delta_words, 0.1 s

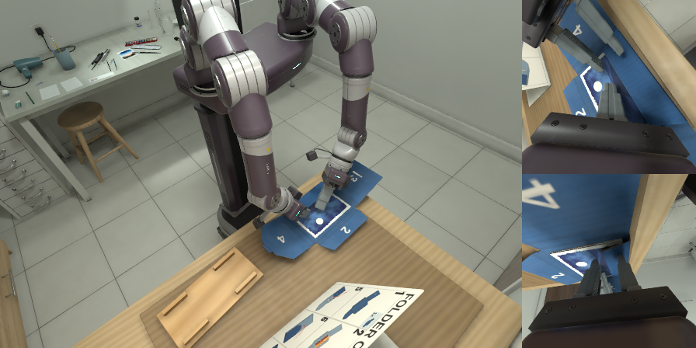R 62 736 521, 43 82 38, -65 -1 76, 32. L 125 740 534, -41 77 -50, 5 56 83, 0. Base. Camera 1558, -6 74 67, 100 7 0

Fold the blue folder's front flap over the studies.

R down 1 away 1 tipaway 0 close 1 L left 8 up 7 away 8 B500500500
